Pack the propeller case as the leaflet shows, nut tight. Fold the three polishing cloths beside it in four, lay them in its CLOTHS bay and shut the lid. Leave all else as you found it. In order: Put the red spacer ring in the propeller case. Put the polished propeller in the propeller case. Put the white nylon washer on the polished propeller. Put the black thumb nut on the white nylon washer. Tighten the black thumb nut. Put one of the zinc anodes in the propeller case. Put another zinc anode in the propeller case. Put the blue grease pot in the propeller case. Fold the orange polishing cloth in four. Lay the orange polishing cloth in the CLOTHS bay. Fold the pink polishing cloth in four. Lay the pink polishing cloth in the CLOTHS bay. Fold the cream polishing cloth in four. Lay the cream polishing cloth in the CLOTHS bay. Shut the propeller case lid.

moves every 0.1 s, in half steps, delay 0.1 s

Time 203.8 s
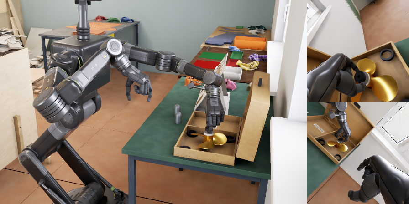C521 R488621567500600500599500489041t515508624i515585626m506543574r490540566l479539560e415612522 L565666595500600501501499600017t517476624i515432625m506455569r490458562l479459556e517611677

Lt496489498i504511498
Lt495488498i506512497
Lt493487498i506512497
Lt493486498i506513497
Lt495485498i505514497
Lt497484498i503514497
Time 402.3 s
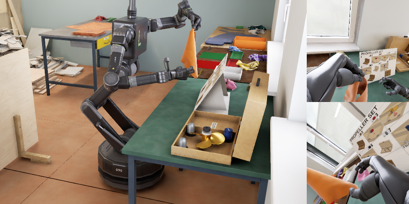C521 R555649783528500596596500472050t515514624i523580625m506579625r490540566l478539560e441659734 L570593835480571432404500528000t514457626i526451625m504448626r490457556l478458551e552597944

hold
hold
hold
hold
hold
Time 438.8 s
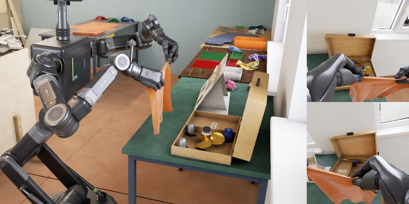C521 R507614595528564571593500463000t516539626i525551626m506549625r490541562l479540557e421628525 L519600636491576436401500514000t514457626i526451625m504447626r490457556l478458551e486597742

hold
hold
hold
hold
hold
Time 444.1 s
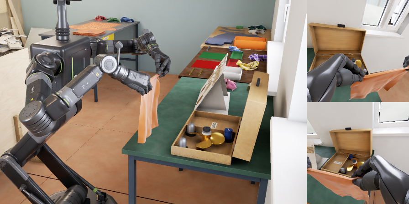C521 R493615580520571567596500472000t516541625i525551626m505548625r490541560l478540555e403623517 L508615634480567429404500528000t514457625i526451625m504447626r490457556l478458551e480609749

R490508506l500501498 L488510509506500500500
R493506505r500501498l500500498 L492508507506500500500
Rr499501498l500500498 L495504504504500499500
hold
hold
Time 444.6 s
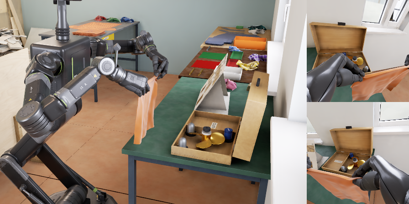C521 R490618582520571567596500472000t516541625i524551626m507548625r490542557l478541552e401623517 L506618636481571432404500528000t514457625i526451625m504447626r490457556l478458551e480609750

hold
B498500500
B489499500
B475498500
R490494502 B461496500
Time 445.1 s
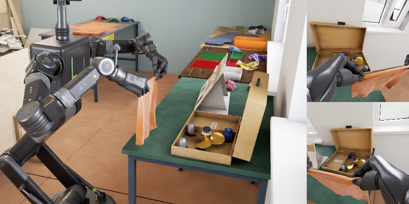C521 R489618582519571568596501472000t516541625i524551626m507548625r490542556l478541551e399623517 L504619636480571432404500528000t514457625i526451625m504447626r490457556l478458551e478609750

B453495500
R489494500499500498500 B453496500
B463497499
B479498499
hold
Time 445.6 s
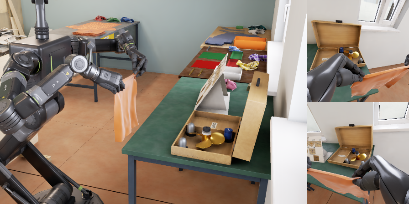C521 R464617587520571567596499472000t516541625i524551626m507548625r490542556l478541551e378623520 L479617640481571432404501528000t514457625i526451625m504447626r490457556l478458551e457609754

hold
hold
hold
hold
hold
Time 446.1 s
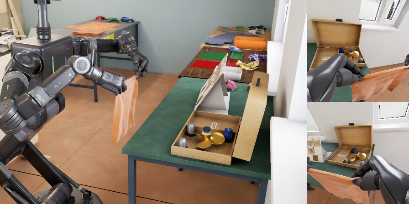C521 R467618586520571568596500472000t516541625i524551626m507548625r490542556l478541551e377623521 L482618639480571432404500528000t514457625i526451625m504447626r490457556l478458551e456609754

hold
hold
hold
hold
R498498501 L498498501
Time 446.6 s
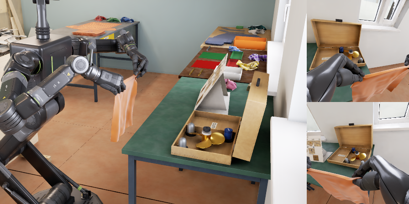C521 R466618586520571567596500472000t516541625i524551626m507548625r490542556l478541551e376623521 L482618639480571432404500528000t514457625i526451625m504447626r490457556l478458551e456609754

hold
R498498501
hold
L499498503
hold
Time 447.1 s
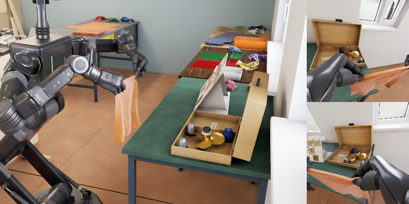C521 R466618586520571567596500472000t516541625i524551626m507548625r490542556l478541551e376623521 L481618639480571432404500528000t514457625i526451625m504447626r490457556l478458551e456609754

hold
hold
hold
hold
hold
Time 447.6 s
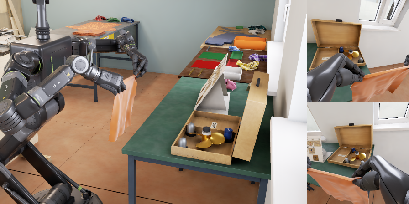C521 R466618586520571567596500472000t516541625i524551626m507548625r490542556l478541551e376623521 L481618639480571432404500528000t514457625i526451625m504447626r490457556l478458551e456609754

hold
hold
hold
hold
hold
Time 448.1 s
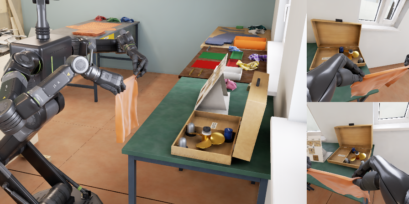C521 R466618586520571567596500472000t516541625i524551626m507548625r490542556l478541551e377623521 L481618639480571432404500528000t514457625i526451625m504447626r490457556l478458551e456609754

hold
hold
hold
hold
hold
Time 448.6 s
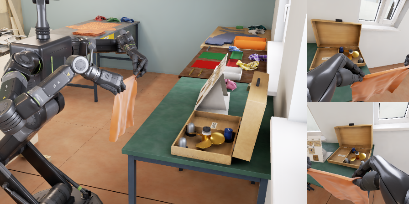C521 R466618586520571567596500472000t516541625i524551626m507548625r490542556l478541551e377623521 L481618639480571432404500528000t514457625i526451625m504447626r490457556l478458551e456609754

hold
hold
hold
hold
hold
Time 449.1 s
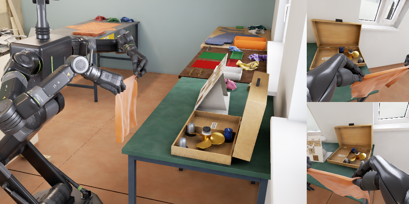C521 R466618586520571567596500472000t516541625i524551626m507548625r490542556l478541551e377623521 L481618639480571432404500528000t514457625i526451625m504447626r490457556l478458551e456609754

hold
hold
hold
hold
hold
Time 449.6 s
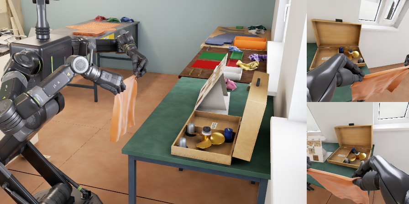C521 R466618586520571567596500472000t516541625i524551626m507548625r490542556l478541551e377623521 L481618639480571432404500528000t514457625i526451625m504447626r490457556l478458551e456609754

hold
hold
hold
hold
hold
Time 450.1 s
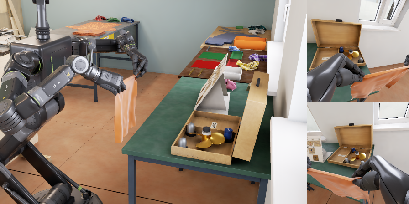C521 R466618586520571567596500472000t516541625i524551626m507548625r490542556l478541551e377623521 L481618639480571432404500528000t514457625i526451625m504447626r490457556l478458551e456609754

R491508506 L493510505
R487522510 L488522507
R481530512 L482532509
R479532513 L480532510
R480536514 L480536510
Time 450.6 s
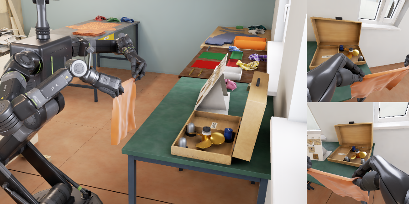C521 R464623588520571567596500472000t516541625i524551626m507548625r490542556l478541551e374624520 L479623640480571432404500528000t514457625i526451625m504447626r490457556l478458551e455610755

R482540514 L482538509
R484542513 L486542508
R487544510i497488495 L488544507
R490546506 L491546506
R494546502 L494546502
